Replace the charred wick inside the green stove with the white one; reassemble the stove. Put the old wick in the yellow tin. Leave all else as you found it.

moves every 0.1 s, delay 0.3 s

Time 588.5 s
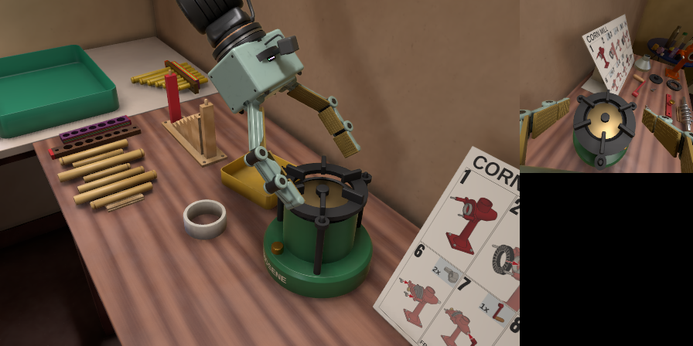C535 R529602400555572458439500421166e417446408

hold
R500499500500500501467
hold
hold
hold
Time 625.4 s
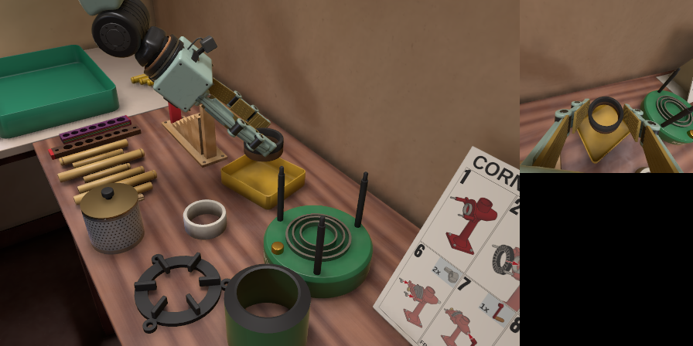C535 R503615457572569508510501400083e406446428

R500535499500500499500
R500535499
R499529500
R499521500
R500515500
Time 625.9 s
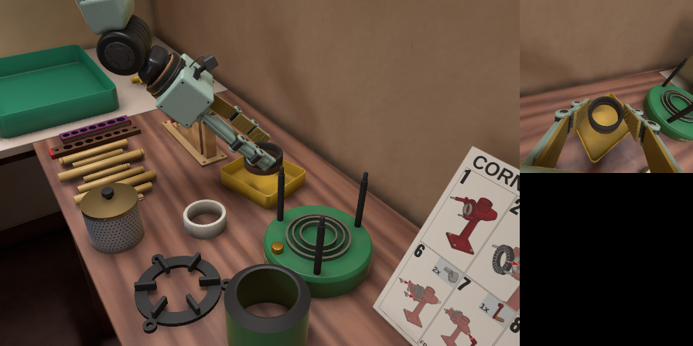C535 R502626457572569507510500400083e412455431

R500507500
R500502500500500500510
hold
hold
hold
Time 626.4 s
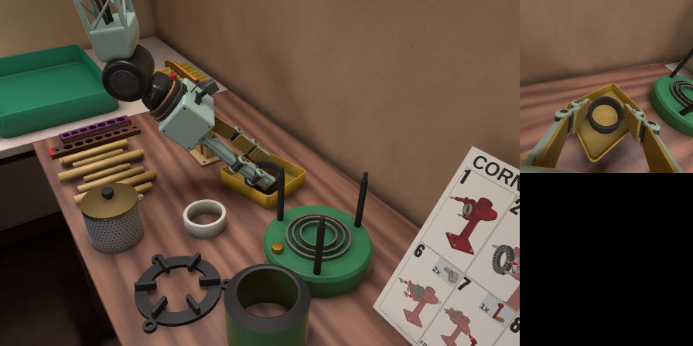C535 R502636457572569507510500400083e416464435

R500499500
R500493500
R499485499
R496476496500502501500
R491471490500504501500
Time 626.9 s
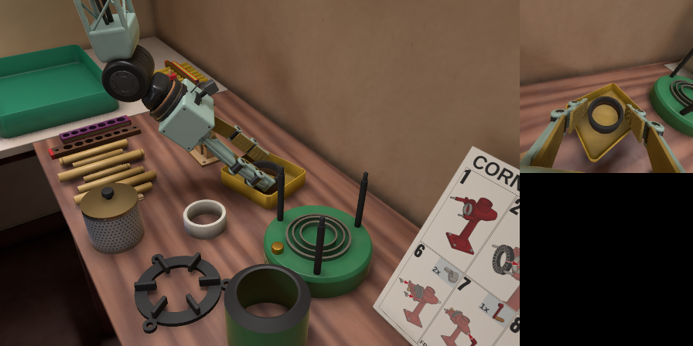C535 R502636457572569507510500400093e417464435

R481473480500507501500
R473480471500510501507
R467489466499513501500
R465496463499515501500
R464501462499516501500
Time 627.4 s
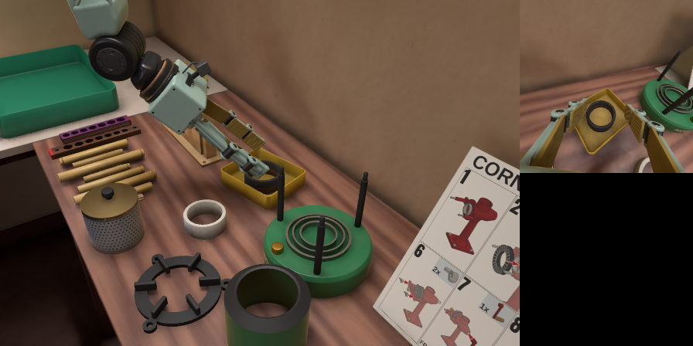C535 R498625453572569504505501400093e410453431

R464505462498515501500
R467511466498513501500
R471516470498512501500
R480517478498509501500
R488515487
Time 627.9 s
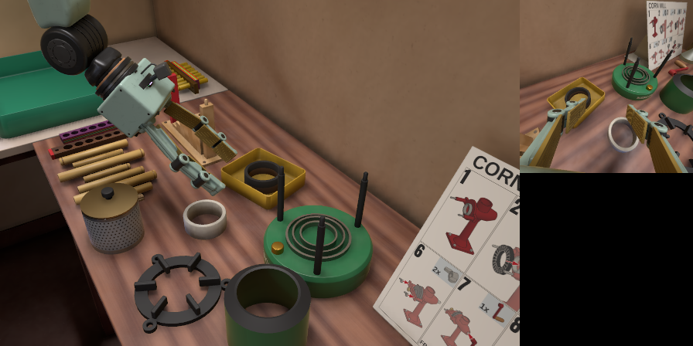C535 R480622434570570488481502402100e404446432

R496509494499503501500
hold
hold
hold
R503508500
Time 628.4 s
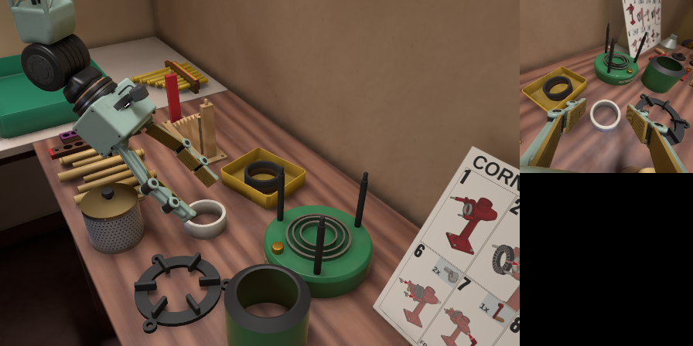C535 R471629424568571480470501405100e406451436

R506516498
R507520498
R505517498
R503511499
hold
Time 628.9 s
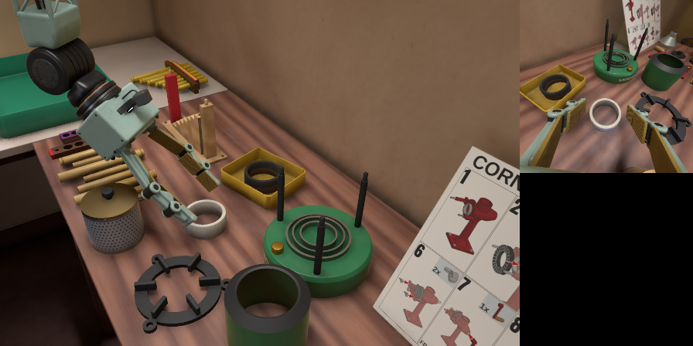C535 R472632424567571478469500405100e408455437

hold
R499500500500499500476
hold
R500500499500500500500
hold
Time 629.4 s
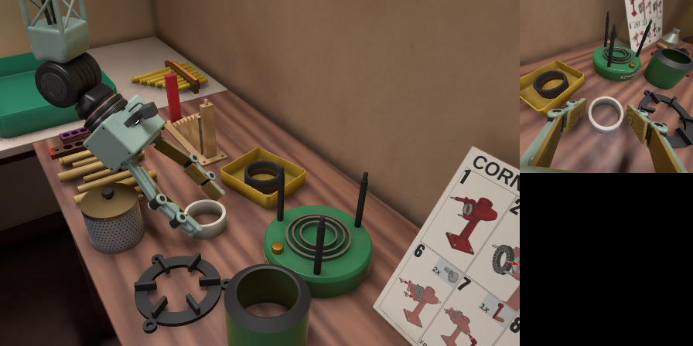C535 R473637423567571478469500405100e411459438

hold
hold
hold
hold
R500499500
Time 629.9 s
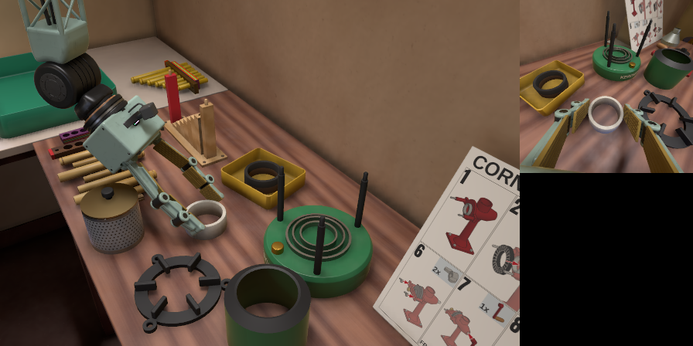C535 R473637423567571479469500405084e411459437

R500493500
R501484500500501500500
R502471500500502500500
R503461499500503500500
R506453497500504501500
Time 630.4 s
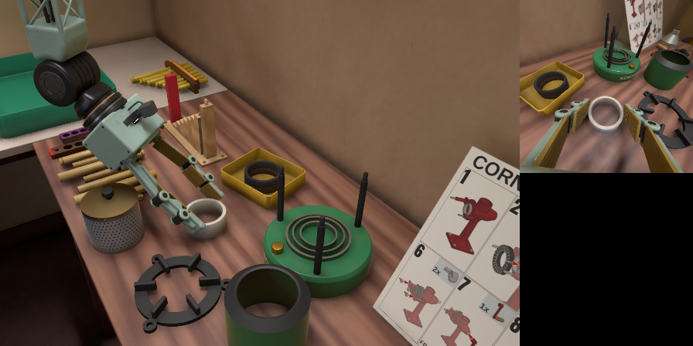C535 R473635423567571478469500405083e411458437

R510450496499505501500
R515450494499506500500
R519452493500507499500
R525455490500507499500
R530459488499507499500
